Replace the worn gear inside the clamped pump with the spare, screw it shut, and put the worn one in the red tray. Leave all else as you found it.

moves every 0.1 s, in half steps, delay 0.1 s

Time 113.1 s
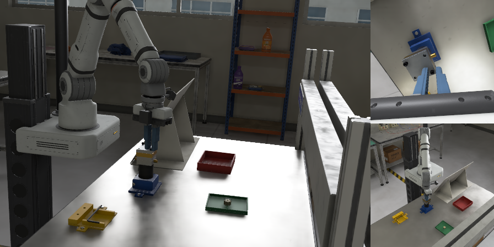C514 R480599565500600500582500442014e432483622

R500500500500604500500
R500498500500602500500
R500498500500602500500
R500500500500604500500
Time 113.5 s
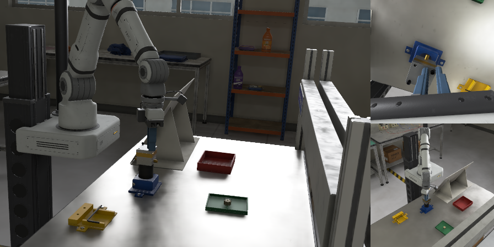C514 R480599565500600500517500401014e432483622

R500500500500604500500
R500500500500594500500
R500500500500556500500
hold
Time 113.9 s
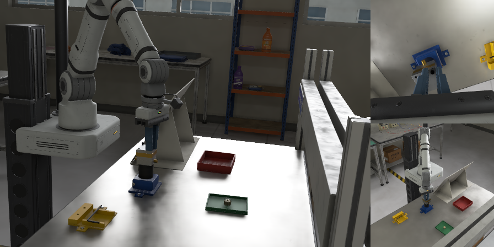C514 R480599565500600500451500413014e432483622

hold
R500500500500500500486
hold
hold
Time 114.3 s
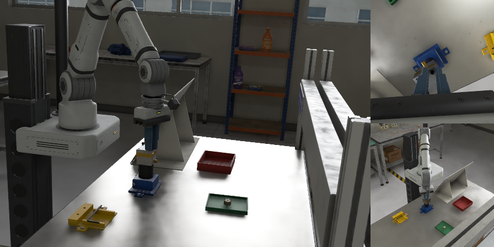C514 R480599565500600500438500422014e432483622

hold
hold
R499498502500472500500
R499498502500430500500
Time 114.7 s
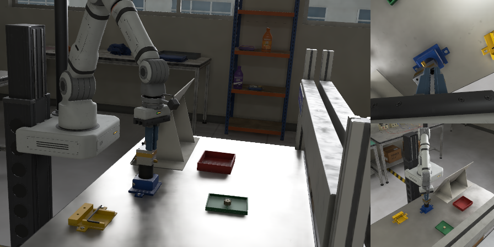C514 R480599565499600500438500422007e432483622

R499498502500404500500
R499498502500398500500
R499498502500398500500
R499498502500396500500
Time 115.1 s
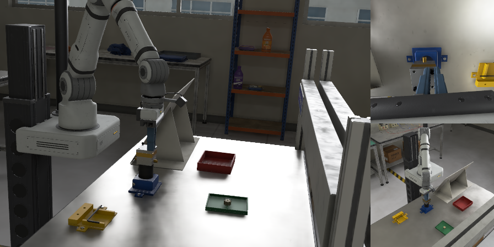C514 R480599565500600500497500400007e432483622

R499498502500396500500
R499498502500398500500
R499498502500398500500
R499498502500396500500
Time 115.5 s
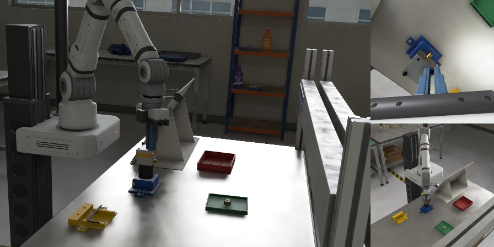C514 R480599565500600500568500427007e432483622

R499498502500396500500
R499498502499396502500
R499498502499398502500
R499498502500398500500
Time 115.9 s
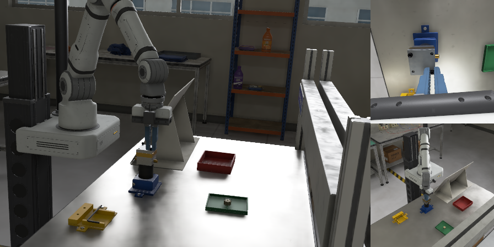C514 R480599565500600500600500496007e432483622

R499498502502396501500
R499498502500396503500
R499498502499398502500
R500498500500398500500
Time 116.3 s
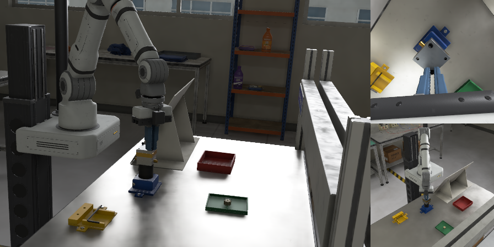C514 R480599565500600500574500568007e432483622

R499498502500396500500
R499498502500396500500
R499498502500396500500
R499498502500398500500
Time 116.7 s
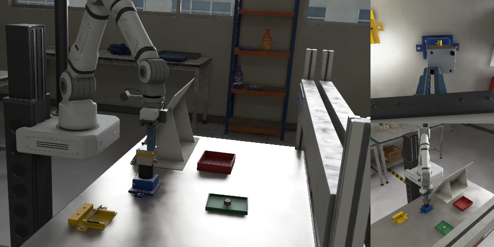C514 R480599565500600500505500600007e432483622

R499498502499398502500
R499498502499396502500
R499498502500396500500
R499498502500398500500
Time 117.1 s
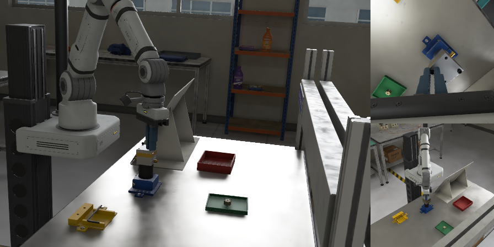C514 R480599565500600500433500574007e432483622

R499498502500398500500
R499498502500396500500
R499498502500396500500
R499498502500398500500
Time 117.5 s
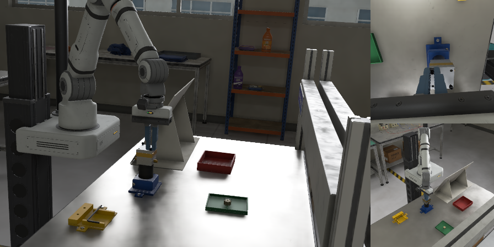C514 R480599565500600500400500506007e432483622

R499498502500424500500
R499498502500466500500
hold
hold
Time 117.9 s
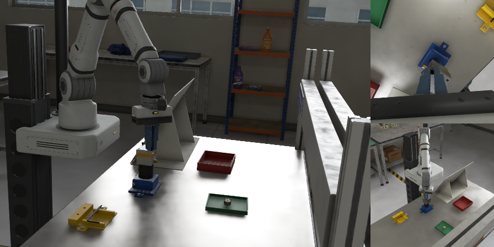C514 R480599565500600500411500454007e432483622

R499498502500500500510
R499498502500500500507
hold
hold
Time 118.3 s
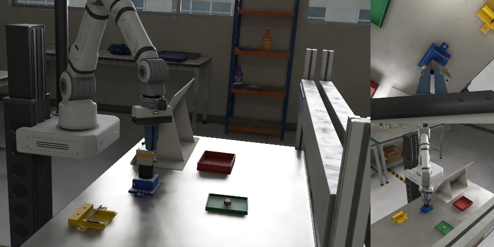C514 R479599565500600500412501453011e432483622

R500500500500510500500
R500500500500548500500
R500500500500586500500
R501500498502602501500
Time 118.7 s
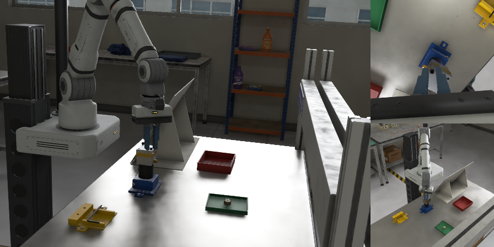C514 R479599565500600500405500467014e432483622

R500500500502602501500
R500500500500602500500
R500500500500604500500
R500500500500604500500
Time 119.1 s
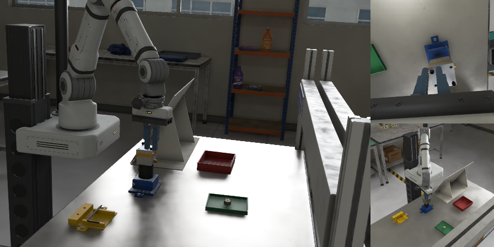C514 R480599565500600500409500542014e432483622

R500500500500604500500
R499498502500602500500
R500498500500602500500
R500500500500604500500
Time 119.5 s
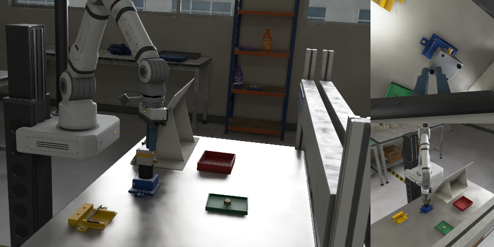C514 R479599565500600500466500594014e432483622

R500500500501604498500
R500500500501604498500
R500500500500602500500
R500500500500602500500
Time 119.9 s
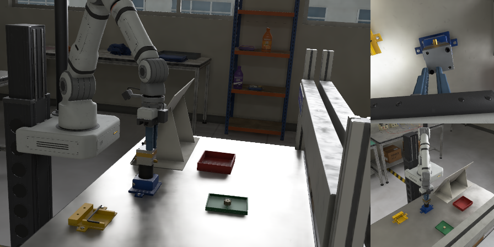C514 R480599565500600500542500591014e432483622

R500500500500604500500
R500500500501604498500
R500500500501602498500
R500498500500602500500
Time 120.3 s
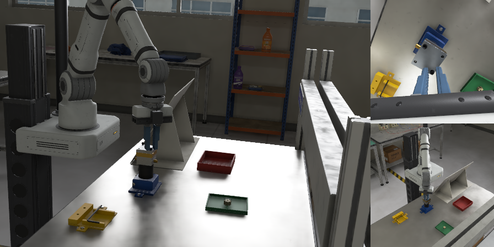C514 R480599565500600500594500535014e432483622

R500498500500604500500
R500500500500604500500
R499500502501604498500
R500500500501602498500
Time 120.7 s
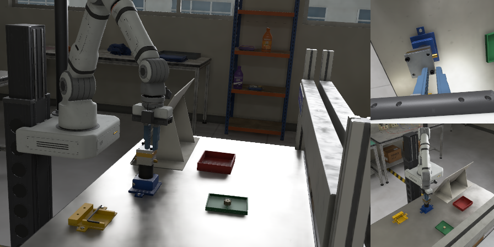C514 R480599565500600500591500459014e432483622

R500500500500602500500
R500500500500604500500
R500500500500604500500
R500498500500604500500
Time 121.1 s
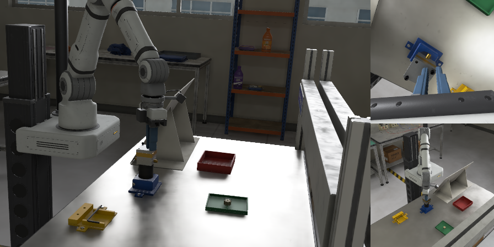C514 R480599565500600500536500407014e432483622

R500500500500602500500
R500500500500602500500
R500500500501594498500
R500500500500556500500
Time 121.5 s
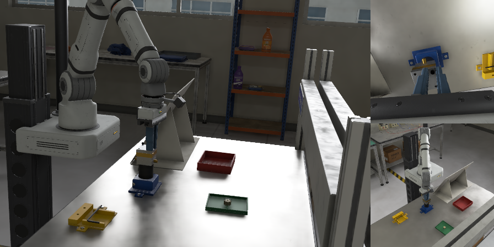C514 R480599565500600500460500408014e432483622

R499500502500518500500
hold
hold
R498498499500500500486
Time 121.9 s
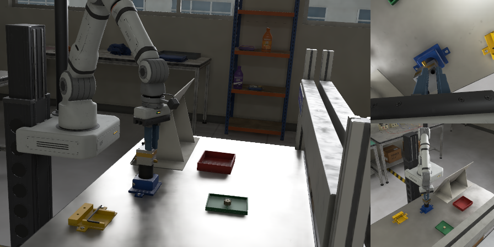C514 R480599565500600500438500421014e432483622

hold
R500500500
hold
hold
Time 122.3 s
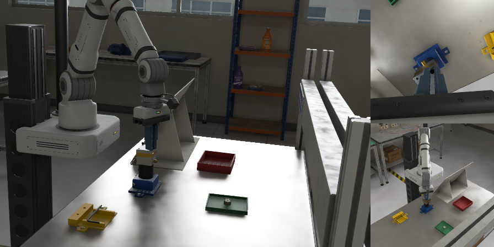C514 R479599565500600500438500421008e432483622

hold
R502500501500490500500
R502500501500452500500
R502500501500414500500
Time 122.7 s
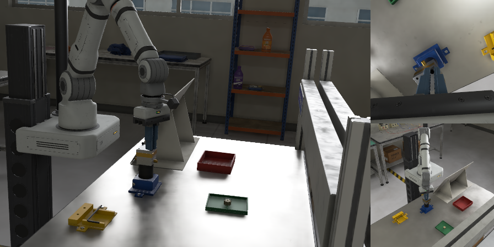C514 R479599565500600500440500420007e432483622

R502500501500400500500
R502500501500396500500
R502500501500396500500
R502500501500396500500
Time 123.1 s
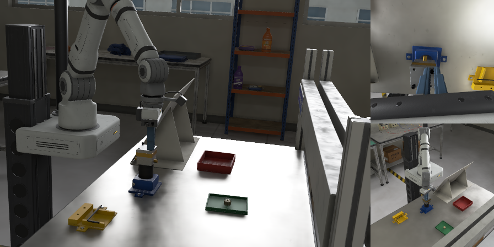C514 R479599565500600500506500400007e432483622

R502500501500396500500
R502500501500396500500
R500500503500394500500
R500500503500394500500
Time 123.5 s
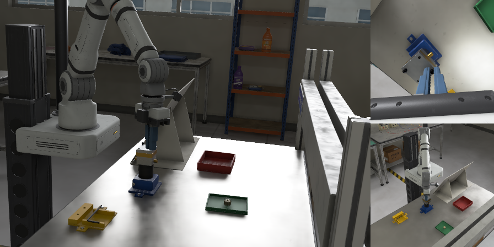C514 R479599565500600500574500433007e432483622

R500500503500396500500
R500500503500396500500
R500500503502396501500
R500500503502396501500
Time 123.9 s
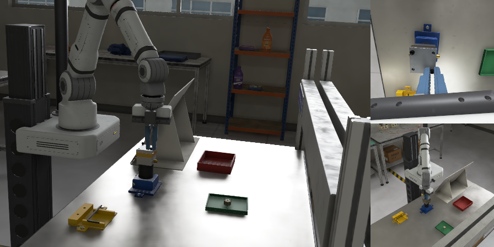C514 R480599565500600500600500505007e432483622

R500500503500396500500
R499500502500396500500
R499500502499396502500
R499500502499396502500
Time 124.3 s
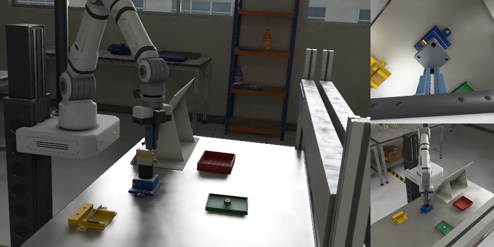C514 R480599565500600500568500574007e432483622

R499500502500396500500
R499500502500396500500
R499500502499396502500
R499500502499396502500
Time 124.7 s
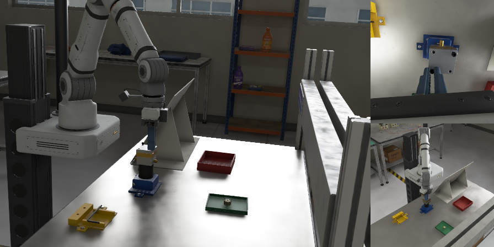C514 R480599565501600500495500600007e432483622

R497500500499398502500
R497500500500398500500
R497500500500396500500
R498500499499396502500
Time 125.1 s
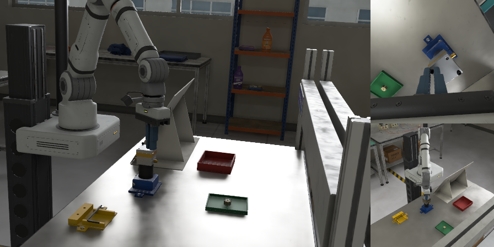C514 R480599565500600500426500568007e432483622

R498500499499398502500
R500500500500398500500
R500500500500396500500
R500500500500406500500
